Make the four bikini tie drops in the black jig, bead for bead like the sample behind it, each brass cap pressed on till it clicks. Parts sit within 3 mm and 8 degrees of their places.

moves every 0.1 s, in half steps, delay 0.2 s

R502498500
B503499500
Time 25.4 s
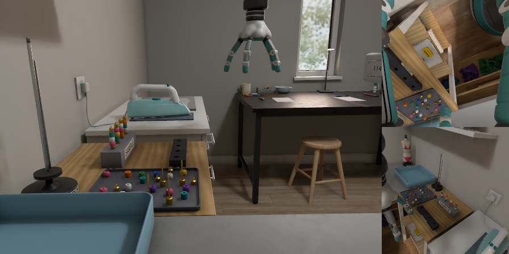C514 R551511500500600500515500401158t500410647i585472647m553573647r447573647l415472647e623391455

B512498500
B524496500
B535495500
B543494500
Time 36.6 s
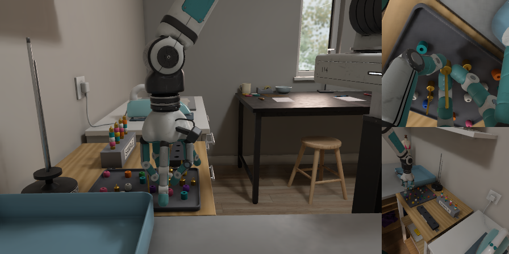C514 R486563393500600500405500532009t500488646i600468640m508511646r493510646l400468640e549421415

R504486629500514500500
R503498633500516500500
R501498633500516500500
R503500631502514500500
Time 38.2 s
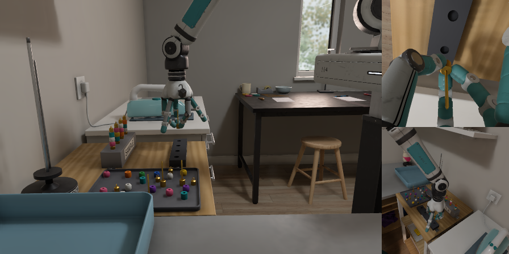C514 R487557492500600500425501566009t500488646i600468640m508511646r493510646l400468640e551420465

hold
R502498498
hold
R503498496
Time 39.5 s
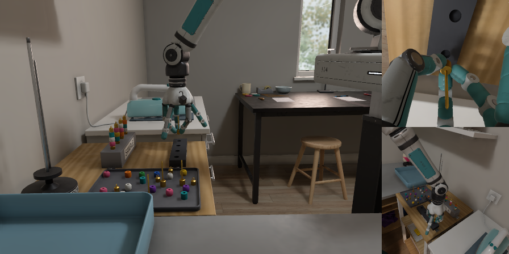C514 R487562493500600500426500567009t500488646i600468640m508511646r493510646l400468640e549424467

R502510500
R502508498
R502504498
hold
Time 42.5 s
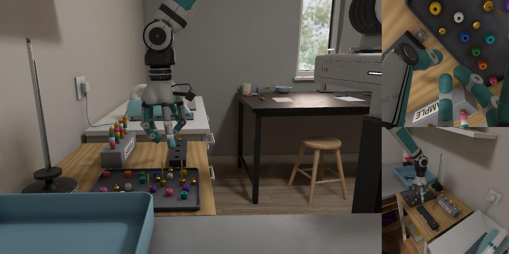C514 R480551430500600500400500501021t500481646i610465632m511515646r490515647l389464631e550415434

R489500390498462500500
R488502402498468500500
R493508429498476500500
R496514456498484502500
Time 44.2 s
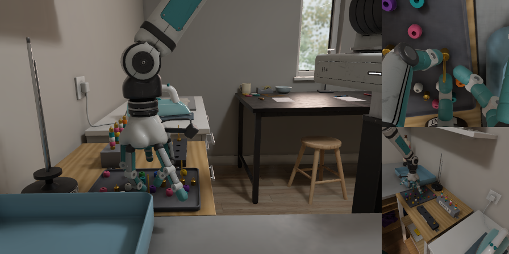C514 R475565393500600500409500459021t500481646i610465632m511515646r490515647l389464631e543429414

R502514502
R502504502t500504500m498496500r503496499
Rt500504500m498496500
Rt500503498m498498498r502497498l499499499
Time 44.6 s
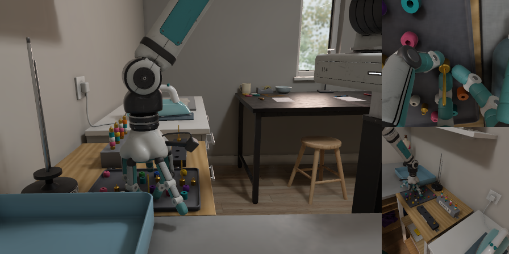C514 R475572393500600500409500459014t500485646i610465632m509513646r492512647l389464631e541434414

Rt500506496i499500500m497496497r504494496l502500502
Rt500507495i496501503m497496496r504493495l506502505
Rt500507496i494502505m497496497r504493496l507503506
Ri496501503r504493496l506502505
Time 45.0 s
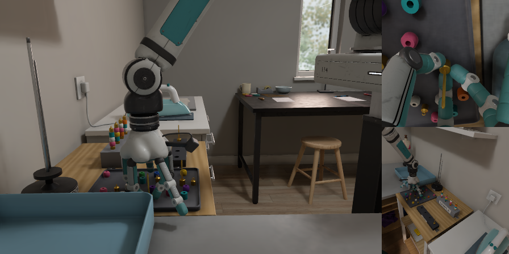C514 R475572393500600500409500459010t500487645i607465634m508510645r493511646l390464631e541434414

Ri498501502l506502505
R502498502t500507496i499500501m496496497l506502504
R501498504r505493496l504501503
Rt500508496i499500500l503501502
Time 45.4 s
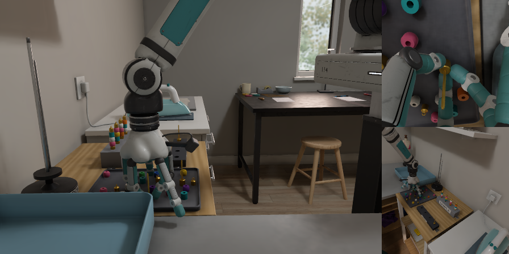C514 R475572393500600500409500459010t500487645i601467640m508510645r493510646l397467638e541434414

Rr505492495l503501502
Rm496495497l501500501
Rt500508495l501500501
R502494502t500509495
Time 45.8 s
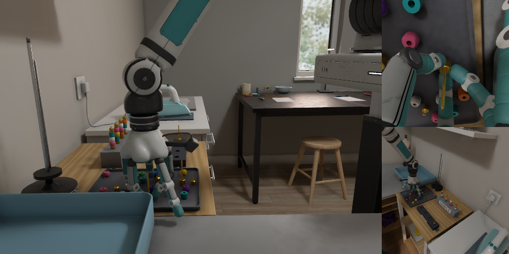C514 R475572393500600500409500459009t500487645i596469642m508510645r493510646l402468641e540434414

R502482502l499500499
R502472502m495495496r506491494
R502464502
R502468502t500509494m495494496
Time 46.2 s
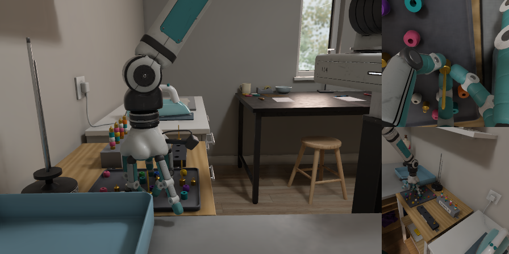C514 R475571393500600500409500459009t500487645i595469643m508510645r493510646l403468642e541433414

R502482502t500510494r506490494
hold
hold
R503482515500502500500
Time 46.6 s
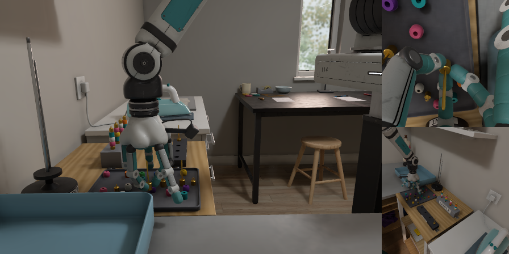C514 R475565393500600500409500459009t500487645i595469643m508510645r493510646l405469643e543429415

R505464536500504500500
R509450567500508500500
R514448594500514500500
R518464616500516500500
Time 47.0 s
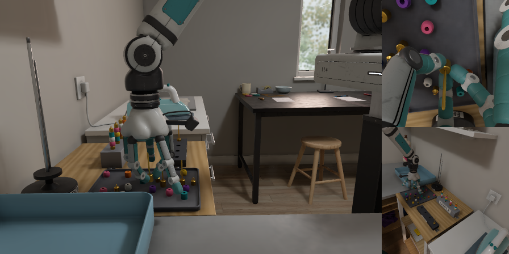C514 R476562397500600500408500461009t500487645i595469643m508510645r493510646l405469643e544426417

R518484628500518500500
R518496630500518500500
R520498630500518500500
R520500630500518500500
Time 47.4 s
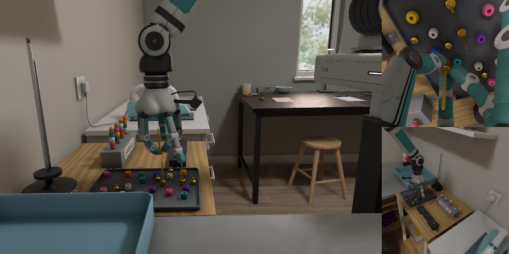C514 R479554424500600500404500473009t500487645i595469643m508510645r493510646l405469643e548417429

R520498630500518500500
R520498630502518498500
R520498628502518498500
R518500618502516500500
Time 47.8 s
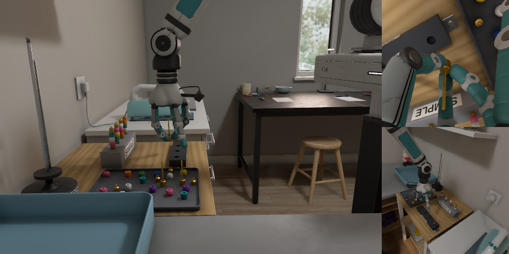C514 R483555448500600499401500485009t500487645i595469643m508510645r493510646l405469643e550415443

R517502603502514500500
R512510576502510500500t500509495m495495496r507490493
R507518546500506500500
R504512519
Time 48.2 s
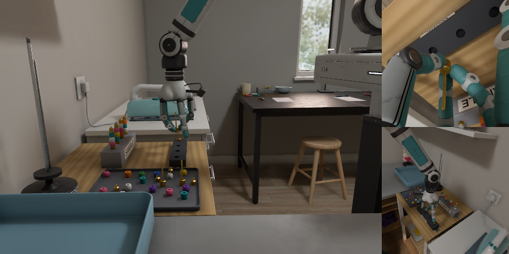C514 R486555476500600500400500498009t500487645i595469643m508510645r493510646l405469643e551416456

hold
R502496498502500500500
hold
hold
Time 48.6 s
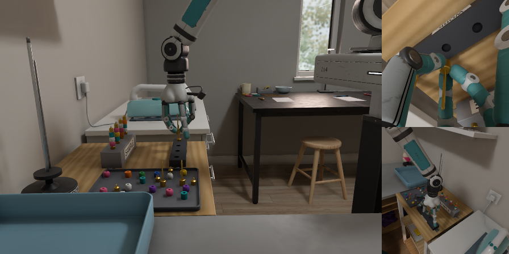C514 R487558480500600500400500500009t500487645i595469643m508510645r493510646l405469643e551418459

hold
hold
R500500498
hold
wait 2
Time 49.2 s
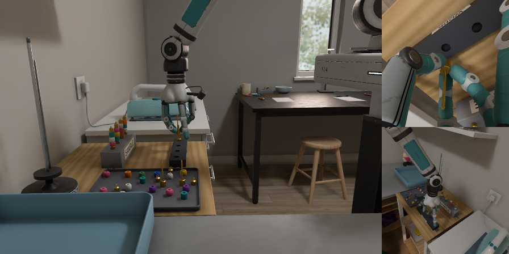C514 R487558480500600500400500500009t500487645i595469643m508510645r493510646l405469643e551418459

R502512498
R502526498
R502536500
R502538500
R502530500
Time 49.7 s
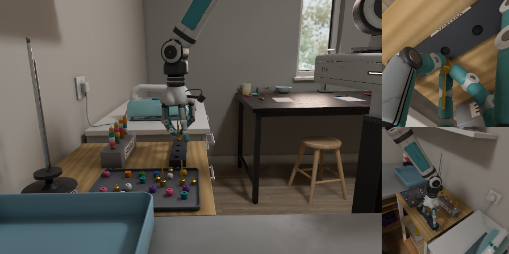C514 R487560480500600500400500500009t500487645i595469643m508510645r493510646l405469643e549420459

R502518500m495496497r507489492
R502510500
R502508500
R502504500
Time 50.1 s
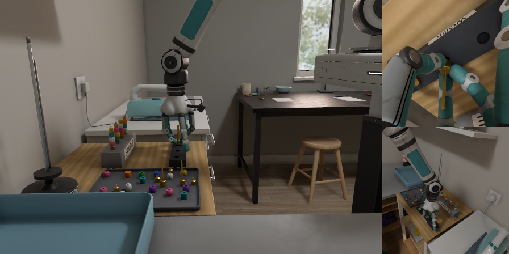C514 R487567480500600500400500500009t500487645i595469643m508510645r494510646l405469643e546424460

hold
hold
Rt500505498i502499499m498498499r503495497l498499499
R502496498t500499500i501500500m500499500r500499500l499500500
Rm500501500r500501500
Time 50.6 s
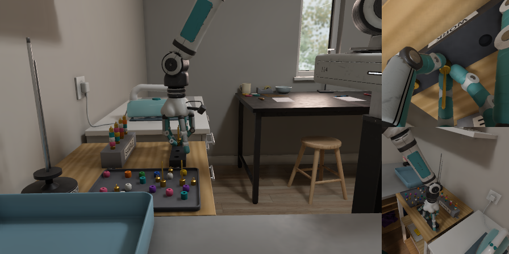C514 R487569480500600500400500500009t500487645i595469643m508510645r494510646l405469643e546425461

Rr500500499
Rt500500499m500501499r500501499
Rt500499500i502499499m501501500r499501500l498499499
R502496500t500498500i504498497m502502500r498503500l496498497
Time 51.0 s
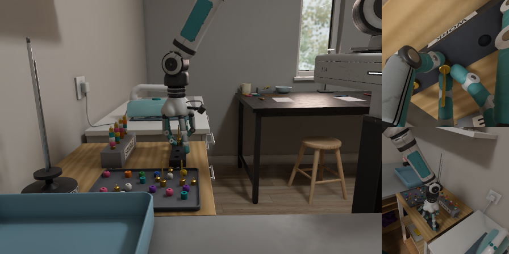C514 R487568480500600500400500500012t500485646i594469644m508511646r493511646l406470644e546425461

R500484498m501502500r498502500
R500468492500498500500i507498495m501501500r498502500l493498495
R498446467500490500500t500499501i511497492m501502501l489497492
R497426440500480500500t500499501i511497492r499501501l489497492
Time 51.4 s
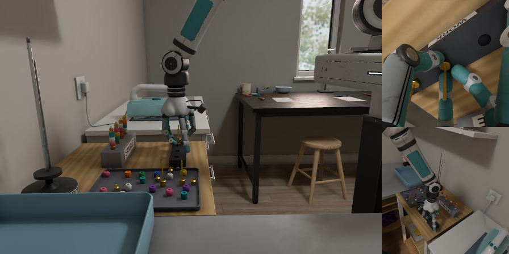C514 R487568480500600500400500500015t500484646i596469643m509512645r491513646l404469642e546424460

R495436409500470500500t500499501i510497492l491497492
R492462384500462500500t500499500i507498494l494498494
R488484371500458500500
R489494369498458500500
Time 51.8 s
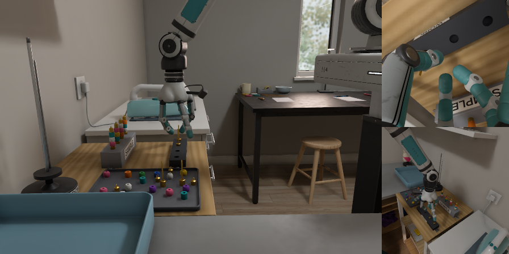C514 R486554468500600500401500486019t500482647i608465633m510514646r490515646l391465633e551415452

R491498370498458500500l494498494
R491498370500458500500
R491498378500460500500
R491500390498462500500i501500499l496498496
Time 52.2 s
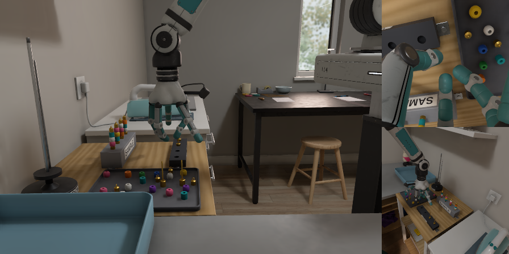C514 R483553439500600500410500456020t500482646i612464630m511514646r490515647l392465634e551413438

R493502419498472500500
R498508449498482500500
R498506477i501499498l496499496
R501500494i502499498l497499497
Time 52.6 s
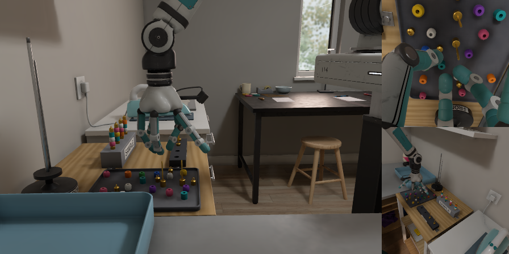C514 R481553415500600501425501433020t500482646i612464630m511514646r490515647l390464632e550416427

Ri503499497
R502498502i503499497
hold
hold
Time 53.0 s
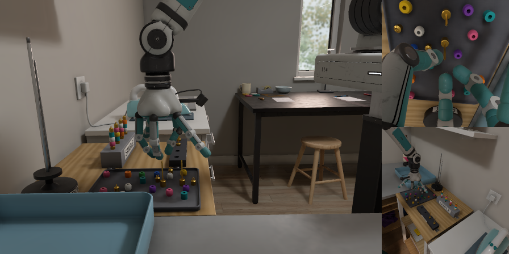C514 R481554412500600500428501431020t500482646i611464631m511514646r490515647l389464631e549417425

R501498504
hold
R501498504
hold
hold
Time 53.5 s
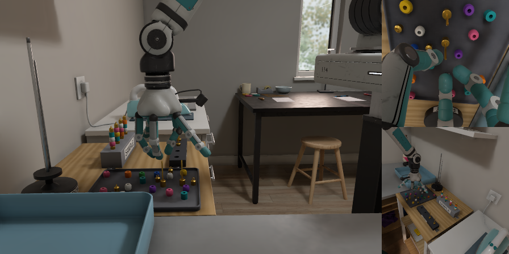C514 R481554412500600500428500431020t500482646i612464630m511514646r490515647l389464631e549417425

R502520500
R502542500
R502558500
R502562502
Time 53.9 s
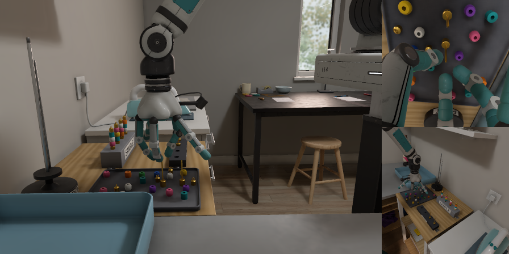C514 R481557412501600500428501431020t500482646i612464630m511514646r490515647l389464631e548418425

R504554503
R502540502t500501500i501499499m500500501r501498500l498500498
R500522502t500505500m498497501r503496500
R502512502r503496500
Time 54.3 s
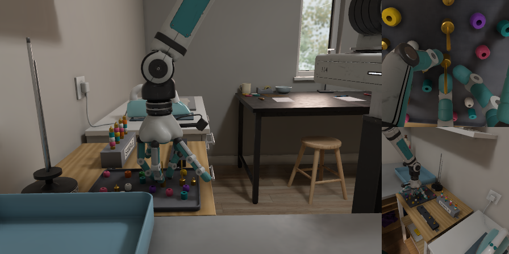C514 R481570412501600500428501431020t500482646i612464630m511514646r490515647l389464631e543426424

Rt500505500i501500499m496495500r503496500l498499498
Rt500502499m498497498r502497498l498499498
Rt500506496i498501502m496494496r504494496l500499500
Rt500511493i496502504m494491493r506491493l503501503
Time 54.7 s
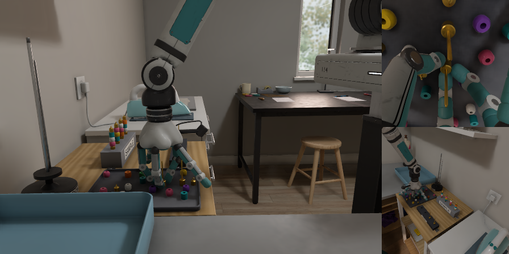C514 R481572412500600500428500431012t500486647i612463630m509512648r492511647l389464631e541428424

Rt500512493i493502506m493492494r506492494l506502505
Ri493502506l508503506
Ri493502505l506502505
R502488500i495502504r506492495l506502504
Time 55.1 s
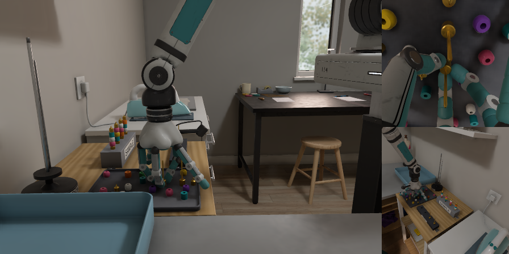C514 R481572412500600500428500431009t500487646i607465635m508510646r493510646l393465635e541428424

R502474500l506502504
R502466502i496501502
R502466502i498500501l505502503
R502476502
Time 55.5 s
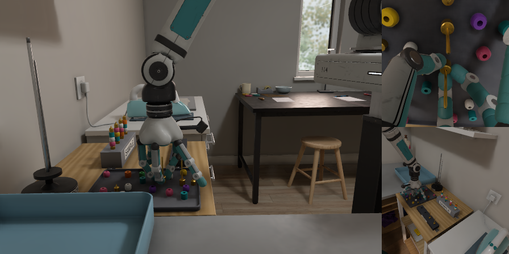C514 R481569412500600500428500431009t500488646i601467639m508510646r493510646l401468640e542426424

Ri496501502l504501502
hold
Ri496502502m494492495l503501501
R501496504i496502502l503501501
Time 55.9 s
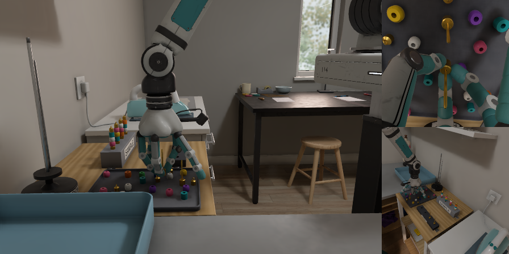C514 R481565412500600500428500431009t500488646i597468641m508510646r493510646l406469643e544423424

R503484515500504502500i496502502l503501501
R504468531500512502500
R507450558500524500500i497501502l502501501
R512444586500534500500
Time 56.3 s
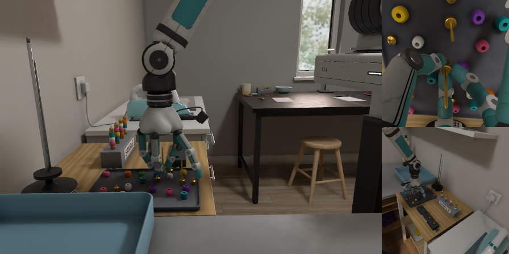C514 R481564413500600500427500432009t500488645i592470644m508510646r493510646l409470644e545422425

R514458607500542500500
R516478619500548500500
R515492623500550498500
R513498621500548500500i501500499
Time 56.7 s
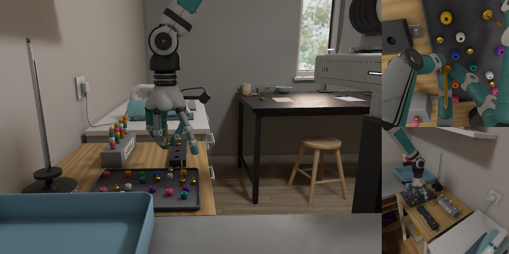C514 R483554430499600500413499451009t500488645i590471645m508510646r493510646l411471645e550414434

R513504611500544500500
R514508596500538500500
R509516567502528500500i499500500
R507520540502518500500
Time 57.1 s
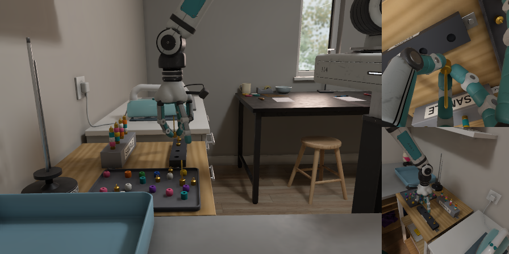C514 R486554458500600499401500488009t500488645i590471645m508510646r493510646l411471645e551414447

R503514517
hold
R502498500
hold
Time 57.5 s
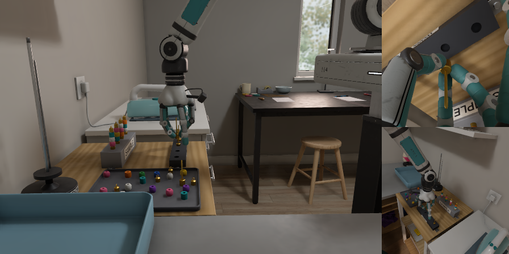C514 R487558466500600500400500500009t500488645i589471645m508510646r493510646l411471645e550416452

hold
hold
R502496498
hold
R502498498
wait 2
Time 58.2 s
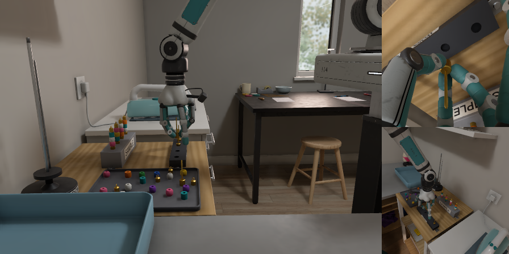C514 R487557466500600500400500500009t500488645i589471645m508510646r493510646l411471645e550416452

hold
R502512500
R502528500
R502538502
R502538502
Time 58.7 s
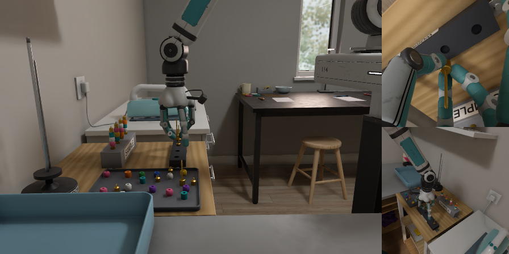C514 R487560466500600500400500500009t500488645i589471645m508510646r493510646l411471645e550417452

R502528500
R502518500
R502512500
R502510500
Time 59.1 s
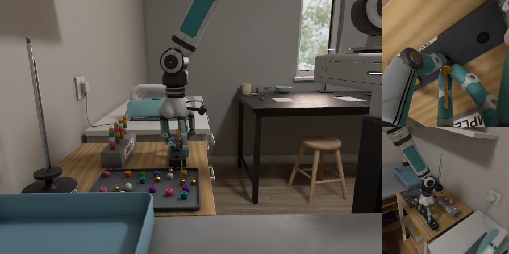C514 R487567466500600500400500500009t500488645i589471645m508510646r493510646l411471645e546422453

hold
hold
R502498500t500508495m496494496r505494496
Rt500503499m499498499r502498499
R502496500t500499500m501500500r499500500
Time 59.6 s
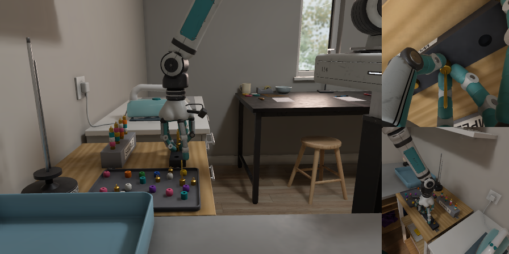C514 R487569466500600500400500500009t500488646i589471645m508510646r493510646l411471645e545423453

Rm500501500r499501500
Rt500500499m500501499
Rt500499499r500501499
Rt500497500m502502500r499502500
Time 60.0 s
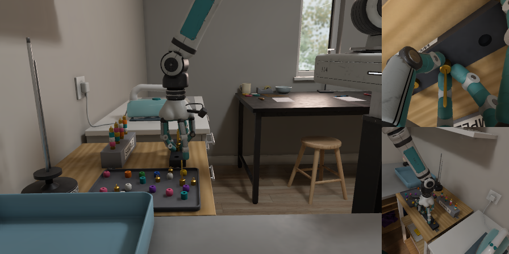C514 R487568466500600500400500500012t500486646i589471645m509511647r492511646l411471645e545423453

R502486500t500497500
R502470498i503499499r498502500l497499499
R503446494500502500500i512496494m501502500r498502500l488496494
R503426484500506500500i516495491l484495491
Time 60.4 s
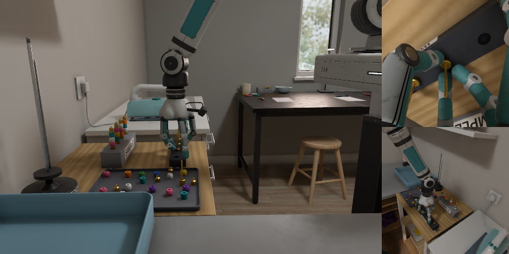C514 R487566466500600500400500500017t500483646i589471645m510513646r491512646l411471645e546422453

R506432460500512500500t500499501i513496492r499502501l484495489
R509452432500518500500i509497493l488496490
R510476404500526498500
R512490386500532500500i504499497l493497493
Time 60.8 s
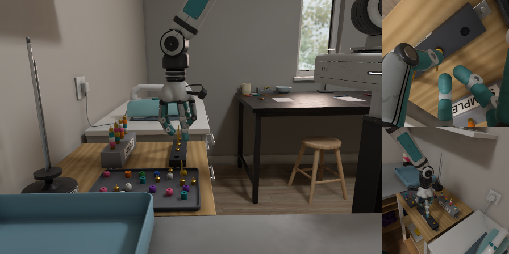C514 R487554462499600500400499504020t500482646i604466637m511515646r489514646l395466636e552413450

R514498376498536500500i504498496
R514498374498536500500l493498494
R514500385498532500500i505498495l496499496
R514500397498530500500l496499496
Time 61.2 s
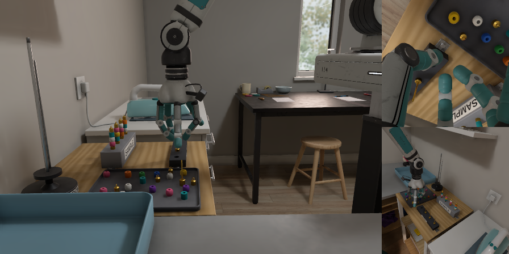C514 R490551438500600500404500527021t500481647i608465634m511515646r489515647l392464633e555410438

R511508425498524500500
R505516454500514502500
R502512480500506502500
R501504494498502500500
